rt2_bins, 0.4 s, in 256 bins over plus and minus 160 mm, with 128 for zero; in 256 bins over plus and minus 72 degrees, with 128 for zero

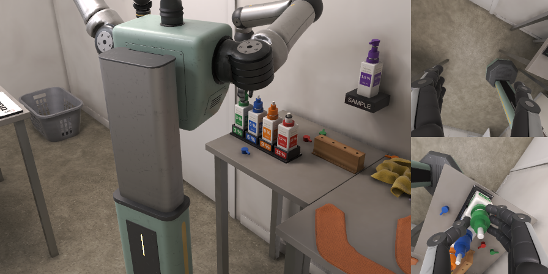R 506 9 1024, 0 0 -100, 96 27 0, 31, tips 0 -24 145, 23 20 146, 0 25 147, -23 20 146. L 442 428 1157, 0 0 -100, 0 -100 0, 126, tips 0 76 145, 23 -74 147, 0 -74 147, -23 -74 147. Base. Camera -917 -717 1720, 74 47 -48, 53 -85 -3

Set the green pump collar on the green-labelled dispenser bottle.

0 128 128 128 128 128 126 173 128 122 129 128 133 128 128 135 129 128 133 128 128 128 128 128 128 128 0 128 128 128 128 128 128 128 128 128 128 128 128 128 128 128
